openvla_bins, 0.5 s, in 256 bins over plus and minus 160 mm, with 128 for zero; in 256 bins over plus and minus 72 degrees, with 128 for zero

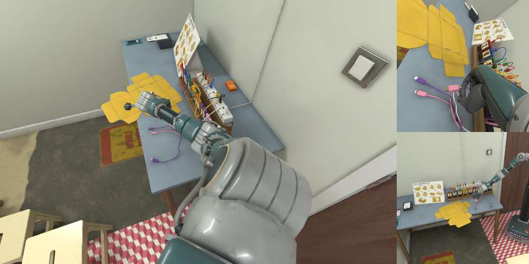R -176 -83 926, 19 59 78, 2 -80 60, 0, tips 18 40 106, 19 50 107, 7 45 63, -10 43 56, -22 41 51. Base. Head -65 52. Camera 1589, 0 -61 -79

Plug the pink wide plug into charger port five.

203 55 89 130 142 112 0 127 123 132 127 131 131 128 128 128 128 128 128 128 128 128 128 128 128 128 128
